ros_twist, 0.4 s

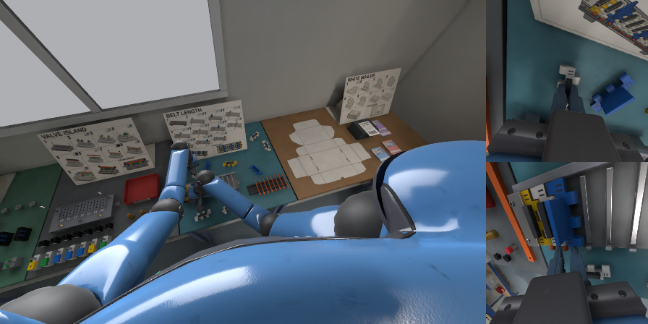R 415 141 48, 0 42 -91, 0 -91 -42, 14. L 606 134 26, 0 0 -100, 12 -99 0, 9. Base. Camera 96 -19 848, 51 -14 -85, -27 -96 0

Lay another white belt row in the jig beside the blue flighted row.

right_twist: {linear: {x: -0.009, y: -0.005, z: 0.007}, angular: {x: 0.00, y: 0.00, z: 0.00}}
right_gripper: {position: 0.022}
left_twist: {linear: {x: -0.001, y: -0.002, z: 0.009}, angular: {x: 0.00, y: 0.00, z: 0.00}}
left_gripper: {position: 0.000}
cmd_vel: {linear: {x: 0.000, y: 0.000}, angular: {z: 0.000}}
